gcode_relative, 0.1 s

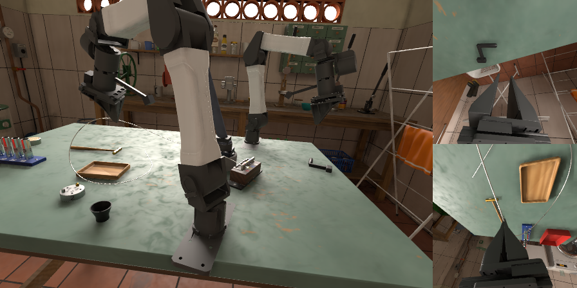R -305 -125 147, -40 16 -90, 19 -95 -25, 0. L 299 213 147, 29 -10 -95, 36 93 2, 22. Camera 163 -642 301, -26 91 -32, 95 29 6

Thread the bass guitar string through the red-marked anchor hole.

T1 G91 G1 X-7.4 Y-2.6 Z1.0 A0.0 B0.5 C0.4 S0.0
